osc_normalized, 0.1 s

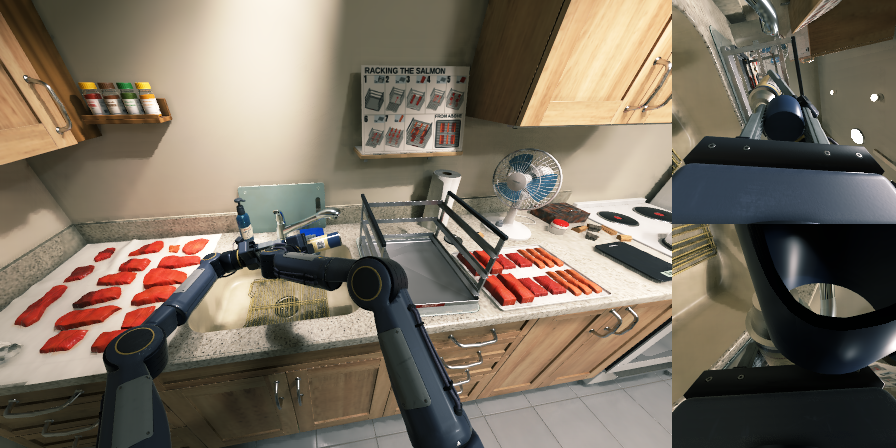R 715 -23 309, 77 -52 -36, 52 19 83, 53. L 687 93 331, 8 -98 17, -29 14 95, 50. Base. Head -8 32. Camera 63 -11 808, 84 -12 -53, -14 -99 0

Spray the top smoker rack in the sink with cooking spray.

[0.014, -0.016, 0.015, -0.024, -0.033, -0.007, 0.22, 0.014, -0.010, 0.000, -0.028, -0.035, -0.010, 0.27, 0.000, 0.000, 0.000, 0.000, 0.000]
